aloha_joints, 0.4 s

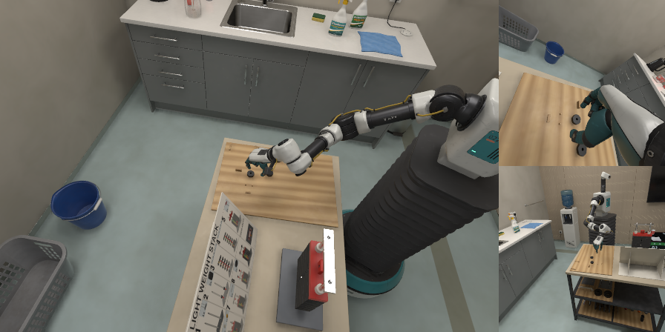R joints 11 49 78 11 -86 78, 385 -662 151, -2 -1 -100, 4 -100 1, 32, tips 15 15 124, 15 79 125, 6 44 74, -10 40 66, -21 39 60. Torso joints 410. Base. Camera 971 -377 1048, -53 -29 -80, -56 83 7
[0.200, 0.862, 1.357, 0.197, -1.503, 1.368, 0.33, 0.015, 0.015, 0.124, 0.015, 0.079, 0.125, 0.006, 0.044, 0.074, -0.010, 0.040, 0.066, -0.021, 0.039, 0.060, 0.410, 0.000, 0.000, 0.000]

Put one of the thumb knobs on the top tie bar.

[0.094, 0.889, 1.181, 0.244, -1.279, 1.438, 0.33, 0.015, 0.015, 0.124, 0.015, 0.079, 0.125, 0.006, 0.044, 0.074, -0.010, 0.040, 0.066, -0.021, 0.039, 0.060, 0.410, 0.000, 0.000, 0.000]
